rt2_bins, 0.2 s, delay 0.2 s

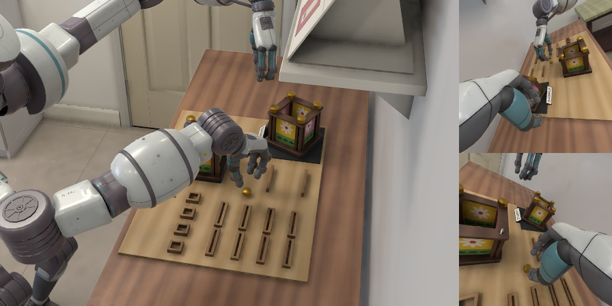R 792 220 74, -1 3 -100, 26 96 3, 33, tips 21 31 153, 34 85 155, 9 85 155. L 655 559 166, -1 -1 -100, -72 69 0, 29, tips 21 -33 153, 34 -83 155, 9 -83 154. Base. Camera 1351 -858 1114, -39 68 -62, 87 49 0

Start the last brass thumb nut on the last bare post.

0 128 128 127 128 128 129 184 128 128 128 128 128 128 128 128 128 128 128 128 128 128 128 193 128 128 128 128 128 128 128 128 128 128 128 128
